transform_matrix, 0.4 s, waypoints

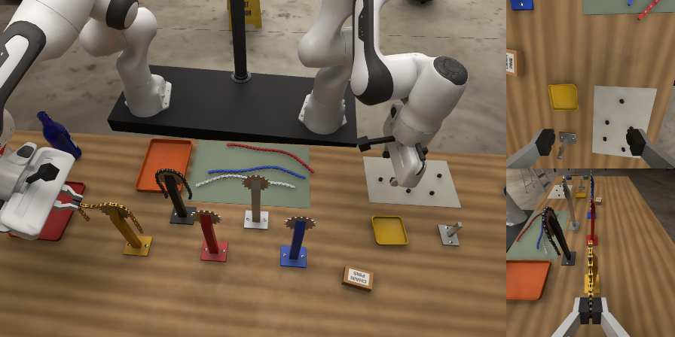R 699 -218 222, -5 82 -58, 100 7 0, 3. L 471 498 170, 11 -10 -99, -99 -8 -10, 80. Camera 1008 233 857, -58 -9 -81, -14 99 -2
right matrix: -0.039 0.998 -0.053 0.699 0.575 0.066 0.816 -0.218 0.817 0.002 -0.576 0.222; gripper: 0.003
left matrix: 0.068 -0.992 0.111 0.471 -0.992 -0.078 -0.098 0.498 0.106 -0.103 -0.989 0.170; gripper: 0.080

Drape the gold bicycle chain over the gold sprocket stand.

right matrix: -0.039 0.998 -0.053 0.699 0.575 0.066 0.816 -0.217 0.817 0.001 -0.576 0.222; gripper: 0.020
left matrix: 0.067 -0.992 0.111 0.471 -0.992 -0.078 -0.098 0.498 0.106 -0.103 -0.989 0.170
